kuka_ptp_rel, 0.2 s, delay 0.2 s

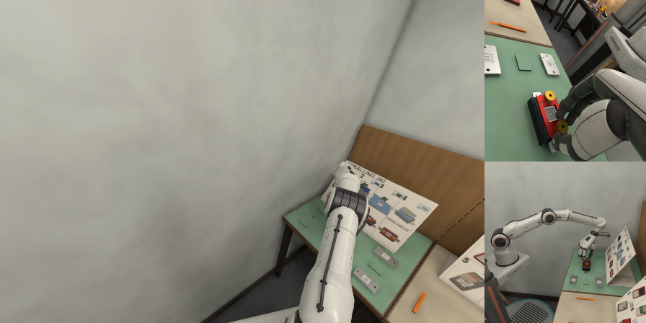R joints 41 67 46 -59 132 115, 476 -443 64, -3 3 -100, -91 41 4, 24, tips 21 44 176, 34 89 178, 8 90 178, -14 60 83, -31 57 75. Torso joints 556. Base. Camera 30 139 840, 82 -14 -56, -17 -99 0

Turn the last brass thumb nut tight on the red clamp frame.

PTP_REL {A1 -2.77, A2 -8.41, A3 15.53, A4 -1.29, A5 -19.68, A6 -1.76}
GRIP(25.2)
SET_index({index_x -1.0, index_y 0.6, index_z 0.0})
SET_ring({ring_x -0.5, ring_y 0.2, ring_z 1.1})
SET_little({little_x 0.6, little_y 0.6, little_z 3.1})
